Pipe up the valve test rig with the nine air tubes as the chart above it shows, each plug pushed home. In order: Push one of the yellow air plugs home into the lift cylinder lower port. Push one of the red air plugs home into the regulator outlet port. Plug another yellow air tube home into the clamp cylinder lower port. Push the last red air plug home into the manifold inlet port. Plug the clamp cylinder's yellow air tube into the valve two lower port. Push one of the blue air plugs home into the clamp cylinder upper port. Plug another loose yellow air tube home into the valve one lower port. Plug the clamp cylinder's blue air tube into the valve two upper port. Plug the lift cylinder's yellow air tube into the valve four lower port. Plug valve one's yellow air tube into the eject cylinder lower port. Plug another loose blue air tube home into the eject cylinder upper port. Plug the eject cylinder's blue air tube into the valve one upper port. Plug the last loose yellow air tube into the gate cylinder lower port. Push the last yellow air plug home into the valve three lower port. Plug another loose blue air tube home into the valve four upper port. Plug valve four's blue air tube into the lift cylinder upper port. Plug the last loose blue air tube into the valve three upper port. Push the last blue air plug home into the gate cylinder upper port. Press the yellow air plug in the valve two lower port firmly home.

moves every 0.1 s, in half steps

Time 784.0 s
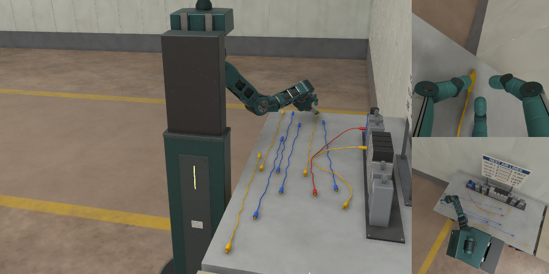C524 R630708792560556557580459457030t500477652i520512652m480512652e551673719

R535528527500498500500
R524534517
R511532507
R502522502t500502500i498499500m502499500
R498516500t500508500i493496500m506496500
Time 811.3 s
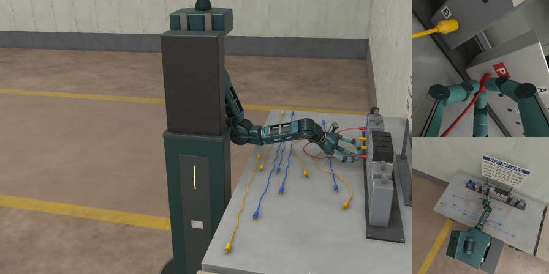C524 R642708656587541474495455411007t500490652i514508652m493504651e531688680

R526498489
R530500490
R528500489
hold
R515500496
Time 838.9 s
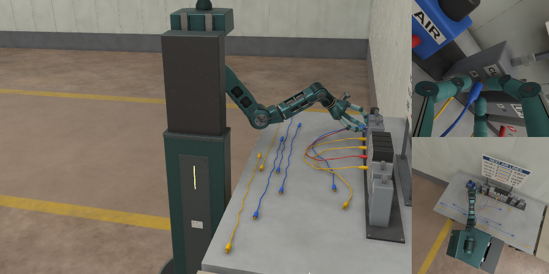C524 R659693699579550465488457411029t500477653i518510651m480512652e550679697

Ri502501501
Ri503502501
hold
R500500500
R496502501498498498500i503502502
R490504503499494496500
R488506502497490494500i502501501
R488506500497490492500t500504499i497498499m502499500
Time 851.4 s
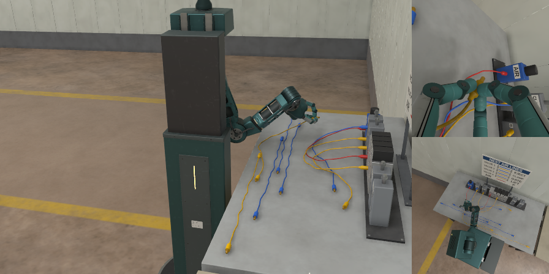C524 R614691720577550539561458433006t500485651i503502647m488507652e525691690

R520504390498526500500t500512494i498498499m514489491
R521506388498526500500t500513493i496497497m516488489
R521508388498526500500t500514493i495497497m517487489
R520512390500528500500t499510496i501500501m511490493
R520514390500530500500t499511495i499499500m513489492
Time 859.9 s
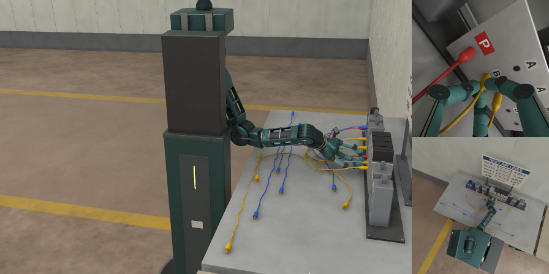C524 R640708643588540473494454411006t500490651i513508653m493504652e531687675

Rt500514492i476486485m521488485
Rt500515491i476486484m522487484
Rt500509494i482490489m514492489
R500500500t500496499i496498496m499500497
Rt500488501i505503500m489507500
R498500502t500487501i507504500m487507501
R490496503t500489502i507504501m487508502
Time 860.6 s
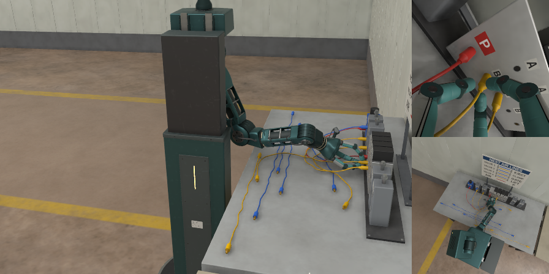C524 R640708643588540474494454411017t500483651i516509652m488507651e531687675

R483488504t500496500m493504501
R471480508i501501500
R460472511500502500500t500501500m498501500
R462468511500516502500m501500500
R468470510501530504500
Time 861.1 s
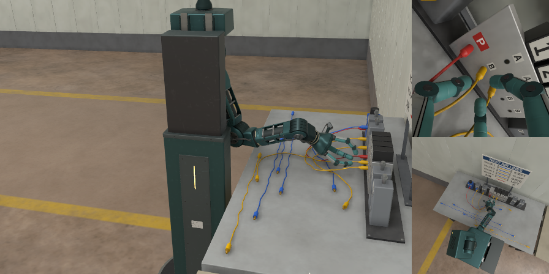C524 R633704645587541472493454411032t500476652i521512652m478513652e526690678

R477472509501536504500m502499500
R481474504502538502500
R482476500502540502500
R480476495504540502500
R479474489503538504500
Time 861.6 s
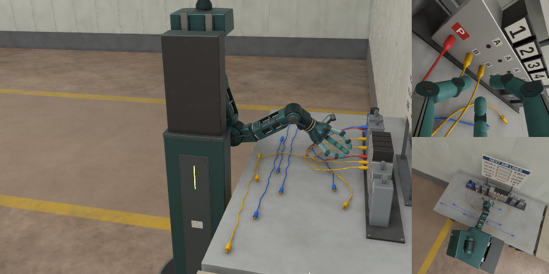C524 R626696645570545444463455419031t500477652i521512652m480512652e523691684

R480476483503538504500
R479482477504540502500
R479490473504540502500
R480498469504538502500
R480508469504538502500
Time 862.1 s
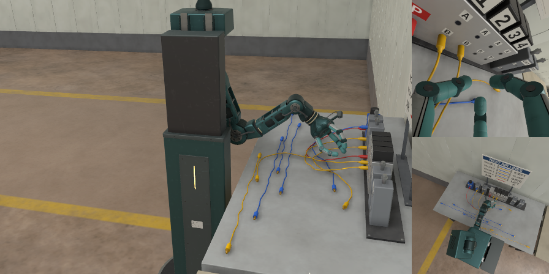C524 R620693638545549425438457434031t500477652i521512652m480512652e528690685

R482518469504540502500
R487522474504540502500
R491526477504538502500
R493526479504538501500
R494528483504538501500
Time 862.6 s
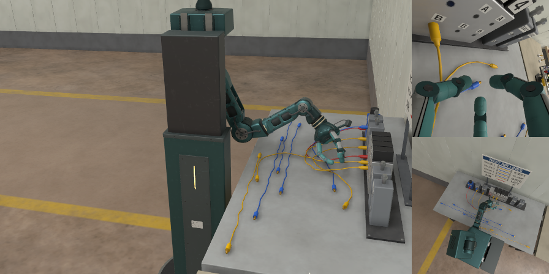C524 R615698631516552416420457458031t500477652i521512652m480512652e533688685

R496526485504538501500
R498526488504538501500
R499524490504536499500
R501520492504528499500
R499514494502520500500
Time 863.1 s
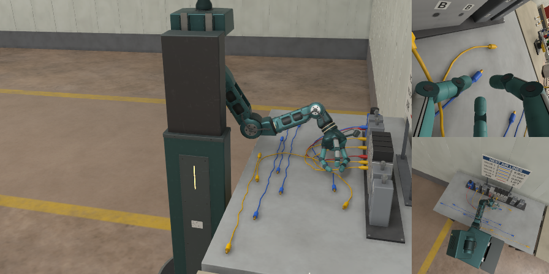C524 R614705628489555417410459484031t500477652i521512652m480512652e542683684

R499506496502510500500
hold
hold
hold
R496504487
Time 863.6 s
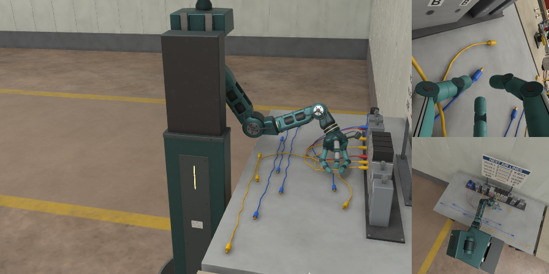C524 R614706627485556419410459488031t500477652i521512652m480512652e544682684

R489508472
R485512458
R484518452500502500500
R485528458
R492534471
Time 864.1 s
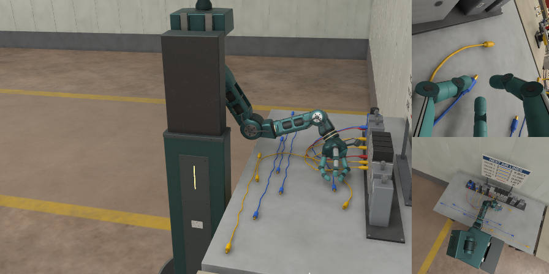C524 R611710618484556419410458489031t500477652i521512652m480512652e542683680

R496532485
R499526496t500503500i498499500m502499500
R500516502t500508500i493496500m507496500
R500510502t500504500i497498500m503498500
R500508500t500505498i493496497m507496497
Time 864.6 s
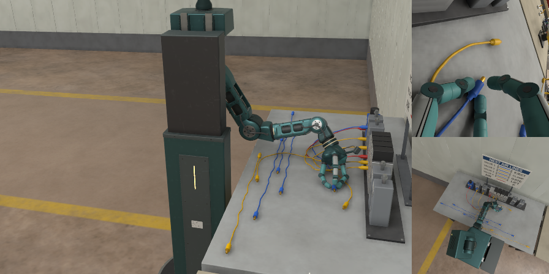C524 R610716616484556419410458489022t500482652i517510653m483510653e541684680

R498508500t500509496i487493494m513493494
R498508500t500512494i484491491m516491491
Rt500512494i486492492m516491491
R500506500t500512494m516491491
Ri494497497
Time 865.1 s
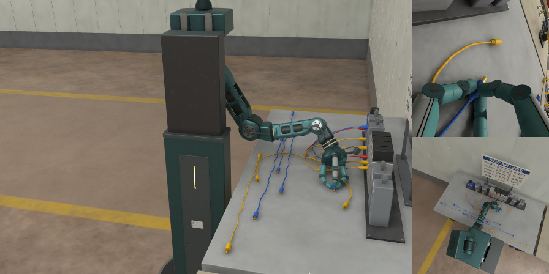C524 R610716616485556418410459489007t500485651i505503646m487507651e540684680

hold
hold
R498498502500494500500
R496488501500486500500
R494476501500478500500
R492466503500470500500t500508497i501500500m510493495
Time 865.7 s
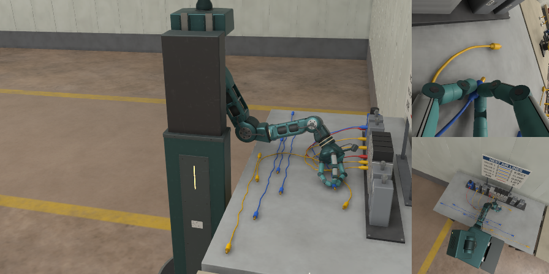C524 R610713616494556417412459478006t500485651i504502646m487507651e537686680

R491460505498466500500
R495456507498464500500m510493494
R497454508498462500500i500499500m510493494
R499454510498462500500t500504498i503502502m505496497
R500452512498462500500t500505498m506495497
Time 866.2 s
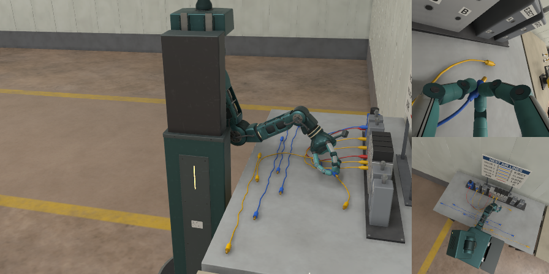C524 R610701619523554419424458451008t500485652i505503647m487508651e528689681

R504448517498464500500m505496497
R507446521498464500500t500506497i499500500m508494496
R511448526498462500500t500505498i501500501m506495497
R518454531498462500500t500506497i499499500m507494496
R522462533500464500500t500508496i497498498m509493494
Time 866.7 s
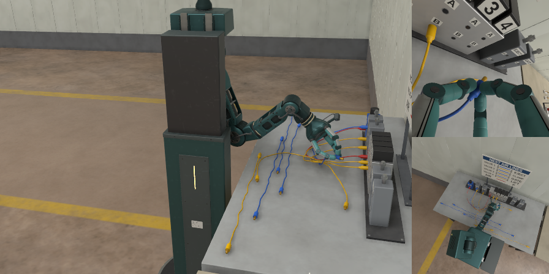C524 R613688626549553430444458429009t500485652i507504648m487508652e527689678

R530476536500464500500t500506497i499499499m508494496
R534488537498462500500t500504498i502501501m505495497
R536502531498462500500m505496497
R538512521500462498500t500505498i502501501m505495497
R539520513500462498500m505495497
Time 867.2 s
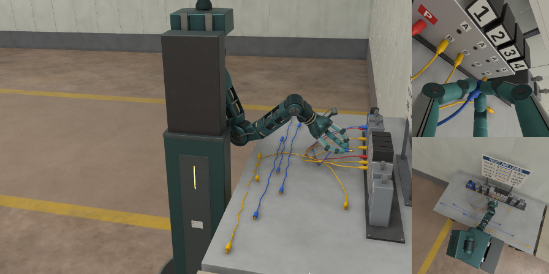C524 R623688634570552450471457414010t500484652i507504649m487508651e530688675

R538522505500462500500m505495497
R534522498500462500500m505495497
R533518494500464498500t500506497i499500499m506495496
R525514493500472498500t500505498m505495497
R519510494500480500500i501500500m505495497
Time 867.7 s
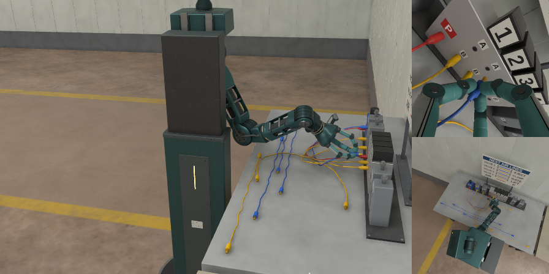C524 R632693634582551473497457410009t500485652i507504648m487508651e534684668

R510504497500490500500m505495497
Rm505495497
Rm505495497
Rm505495497
Rm505495497
R504500499501500506500m505495497
R510498497503498510500m505495497
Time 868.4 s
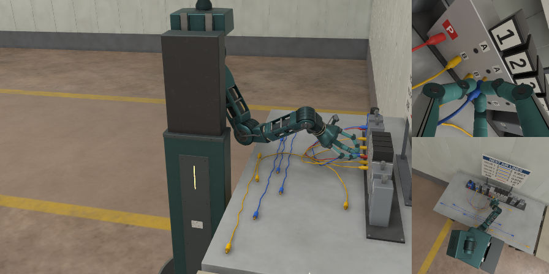C524 R633693634582552475500457410010t500485652i508504648m487508651e536682667

R512498498504498515500m505495497
R513498496504498515500m505495497
R513498496503498510500m505495497
R512500498501500504500m505495497
R512500498m505495497
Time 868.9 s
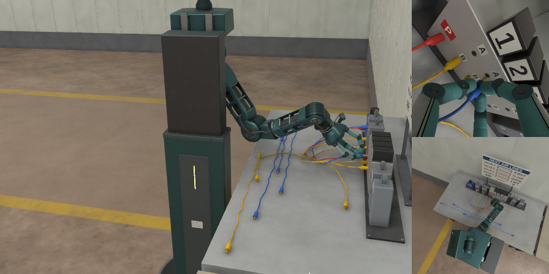C524 R636693633577560478505460409010t500485652i508504648m487508651e543678663

R510500497m505495497
R508498497m505495497
R508500497m505495497
R508500497m505495497
R508498497m505495497
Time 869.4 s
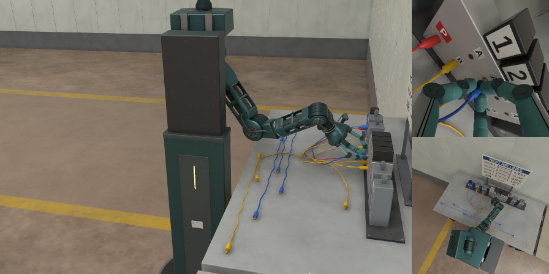C524 R638693632577560478505460408010t500485652i508504648m487508651e544676663

R508498497t500507496i498499499m506494496
R510500497t500508496i496498498m508493495
Rt500510495i495497497m510492494
Rt500510495i494497496m512490493
Rt500512494i494497496m514490492
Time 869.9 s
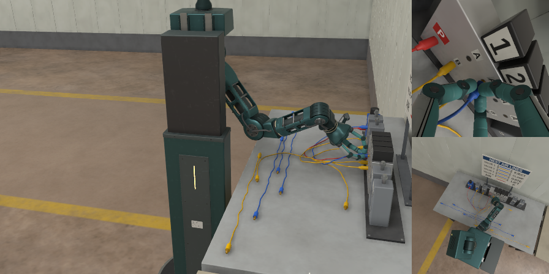C524 R639693632577560478505460408007t500485651i505503646m487508651e545676662

Ri493496496m515489491
Rt500510495i495497497m512491493
Rt500504498i498499499m504497498
R500500500t500499500i501500500m499500500
Rt500499500i502501500
Rt500498500m499501500
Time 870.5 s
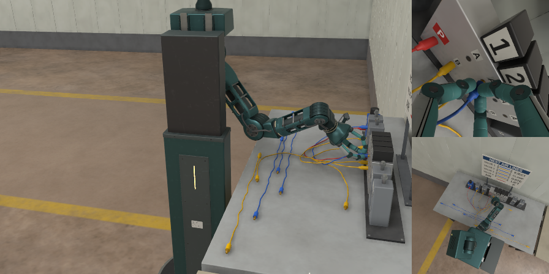C524 R639693632577560478505460409009t500484651i505503646m485508651e545676662

Rt500498500i503502501m498501500
Rt500495500i506503501m496502500
Rt500494500i510506503m495503500
Rt500495501i511506505m496502501
Ri509505504m497502501
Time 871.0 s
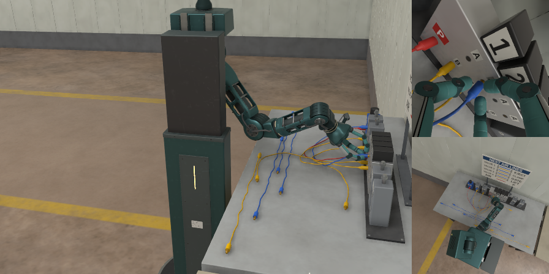C524 R639693632577560478505460409025t500477652i514508649m481511651e545676662

Ri506504503
Rt500499500
R500500500i504502501
Ri505503502
hold
Ri505503502
R498502500499500494500i506503502
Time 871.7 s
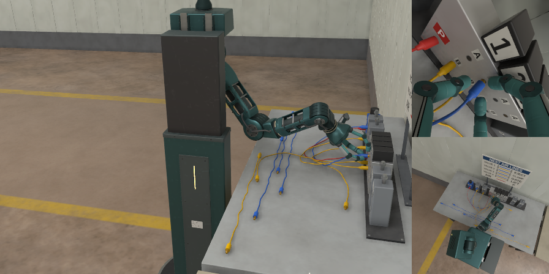C524 R639693632577560478505460409030t500476652i519511651m479512652e545676662

R492506501498500488500i506504503
R488508502496500485500i506504503
R487508504494502483500t500501500i501500501m501499500
R489510505494502481500t500504500i494496499m503498500
R489512505494500483500i492496498
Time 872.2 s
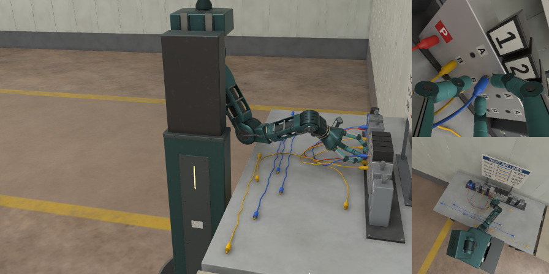C524 R637695633585547475498456410029t500478652i521512653m481511652e537682666

R490510503496500485500t500504501i493496499m504498501
R490510501497500490500t500504500i494497499m504498500
R492508501499500494500t500505500i496497500m504498500
Rt500505500i495497500m505497500
Rt500505500i500500499
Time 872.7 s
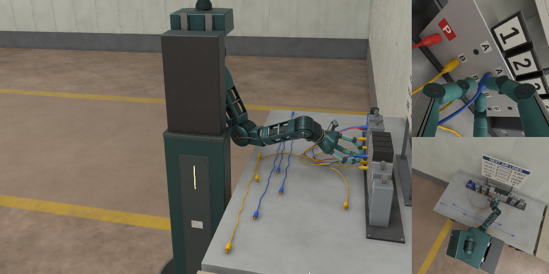C524 R635696633588541474495454411016t500485652i515508653m486508653e533685669

Rt500505500i500500499m504497500
Rt500505500m505497500
Rt500505500m505497500
Rt500499500m505497500
Rt500504498i494497498m505497497
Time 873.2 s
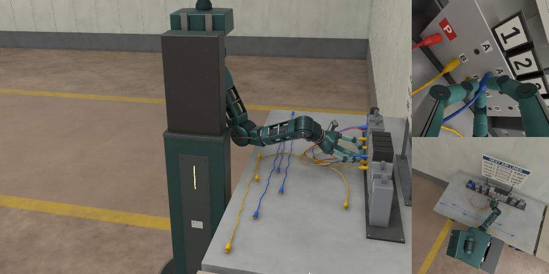C524 R635696633588541474495455411011t500488653i516509653m491505654e532685669

Rt500512493i485491492m514492490
Rt500517491i480488488m518490486
hold
Rm518490488
Rt500514492
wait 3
R506500499
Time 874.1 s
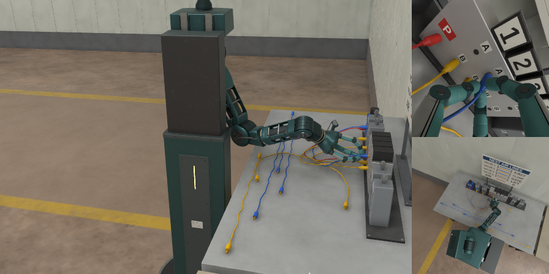C524 R635696633588541474495454411007t500491652i515508652m493504652e533685669

R511498495
R517498494t500515492i480488488m519489487
R525500491t500517490i478487486m521488484
R530500490t500519489i475486484m523487482
R530502490t500520488i474485483m524486481
